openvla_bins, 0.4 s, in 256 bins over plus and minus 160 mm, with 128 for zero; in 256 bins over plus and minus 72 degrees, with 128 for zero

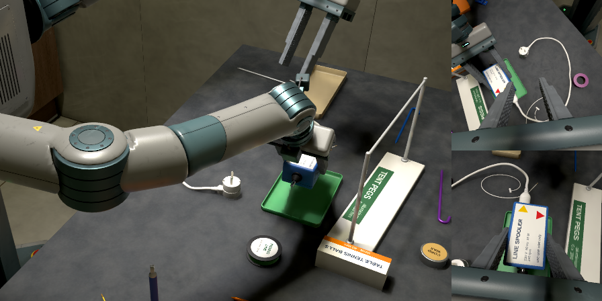R 162 23 1213, 23 35 91, 90 27 -33, 65. L 143 -174 1212, -38 89 24, -66 -44 61, 48. Camera 820, 2 -80 -60

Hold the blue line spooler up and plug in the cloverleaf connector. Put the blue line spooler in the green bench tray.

128 152 144 128 128 128 109 128 128 128 128 128 128 95
